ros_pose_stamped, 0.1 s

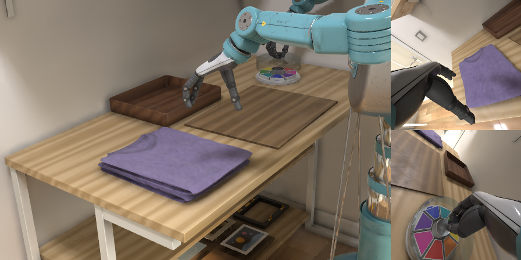R 455 -512 98, 0 1 -100, 80 60 1, 13, tips 15 30 124, 22 57 125, 3 59 126. L 430 389 234, 0 0 -100, -100 0 0, 96, tips 15 12 123, 21 -106 124, 4 -106 125. Base. Camera 55 1531 698, 32 -86 -40, -94 -33 -4
right_pose: {position: {x: 0.4550, y: -0.5121, z: 0.0975}, orientation: {x: -0.448, y: -0.894, z: -0.004, w: 0.001}}
right_gripper: {position: 0.0127}
right_thumb: {thumb_x: 0.0148, thumb_y: 0.0300, thumb_z: 0.1238}
right_index: {index_x: 0.0221, index_y: 0.0566, index_z: 0.1250}
right_middle: {middle_x: 0.0027, middle_y: 0.0587, middle_z: 0.1256}
left_pose: {position: {x: 0.4300, y: 0.3895, z: 0.2339}, orientation: {x: -0.707, y: 0.707, z: 0.000, w: 0.000}}
left_gripper: {position: 0.0960}
left_thumb: {thumb_x: 0.0152, thumb_y: 0.0120, thumb_z: 0.1231}
left_index: {index_x: 0.0212, index_y: -0.1057, index_z: 0.1242}
left_middle: {middle_x: 0.0041, middle_y: -0.1062, middle_z: 0.1253}
base: {forward: 0.0000, left: 0.0000, turn_left: 0.000}

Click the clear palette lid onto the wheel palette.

right_pose: {position: {x: 0.4547, y: -0.5137, z: 0.0895}, orientation: {x: -0.448, y: -0.894, z: 0.000, w: 0.000}}
right_gripper: {position: 0.0000}
right_thumb: {thumb_x: 0.0159, thumb_y: 0.0532, thumb_z: 0.1157}
right_index: {index_x: 0.0201, index_y: 0.0409, index_z: 0.1182}
right_middle: {middle_x: 0.0041, middle_y: 0.0473, middle_z: 0.1204}
left_pose: {position: {x: 0.4297, y: 0.3898, z: 0.2335}, orientation: {x: -0.707, y: 0.707, z: 0.000, w: 0.000}}
base: {forward: 0.0001, left: 0.0002, turn_left: 0.000}
